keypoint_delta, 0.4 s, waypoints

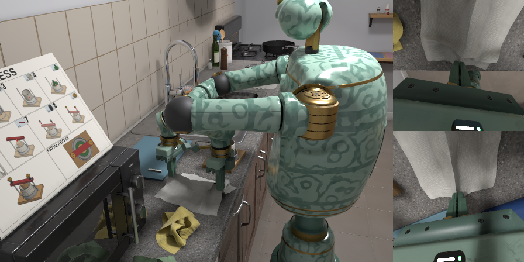R -113 675 1207, 0 100 1, -52 1 -85, 2. L 56 671 1100, -1 100 0, 51 0 86, 2. Base. Camera 726, -1 39 92, 100 4 0

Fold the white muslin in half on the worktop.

R486459481485500503490500510 L488459483498501496503501504 B500500500
